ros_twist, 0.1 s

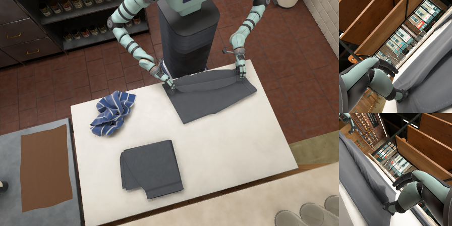R 391 -321 894, 62 19 -76, 72 24 65, 44, tips 12 11 104, 18 68 105, 4 68 105. L 503 79 894, 62 -18 -76, -73 22 -64, 45, tips 12 -11 104, 18 -68 105, 4 -68 105. Base. Camera 829 -497 1943, -27 9 -96, 43 90 -4

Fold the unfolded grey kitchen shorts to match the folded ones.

right_twist: {linear: {x: -0.001, y: 0.005, z: 0.001}, angular: {x: 0.01, y: 0.10, z: 0.00}}
right_gripper: {position: 0.048}
right_thumb: {thumb_x: -0.002, thumb_y: -0.028, thumb_z: 0.000}
right_index: {index_x: 0.000, index_y: 0.017, index_z: 0.000}
right_middle: {middle_x: 0.000, middle_y: 0.019, middle_z: 0.001}
left_twist: {linear: {x: 0.000, y: -0.005, z: 0.003}, angular: {x: 0.00, y: 0.01, z: 0.09}}
left_gripper: {position: 0.048}
left_thumb: {thumb_x: -0.001, thumb_y: 0.017, thumb_z: 0.000}
left_index: {index_x: 0.000, index_y: -0.018, index_z: 0.000}
left_middle: {middle_x: 0.000, middle_y: -0.030, middle_z: 0.000}
cmd_vel: {linear: {x: 0.000, y: 0.000}, angular: {z: 0.00}}
